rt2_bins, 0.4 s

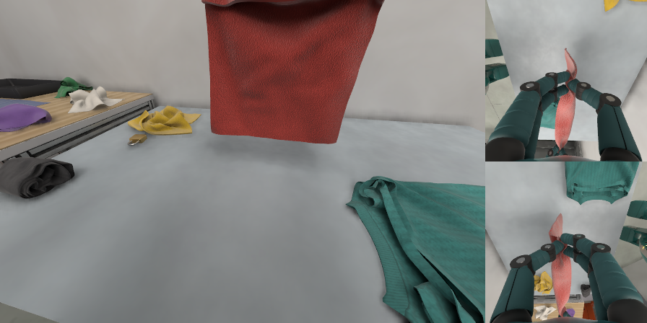R 517 -83 486, -1 1 -100, -100 -7 1, 0, tips 0 -12 144, 12 0 145, -12 1 147. L 516 154 491, 0 -1 -100, 100 6 0, 0, tips 0 12 144, 12 -2 146, -12 -2 145. Base. Head 14 35. Camera 193 22 411, 79 20 -58, 25 -97 0

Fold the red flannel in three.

0 128 128 128 128 128 128 254 128 128 128 128 128 128 128 128 128 128 128 128 128 128 128 255 128 128 128 128 128 128 128 128 128 124 129 129 128 128
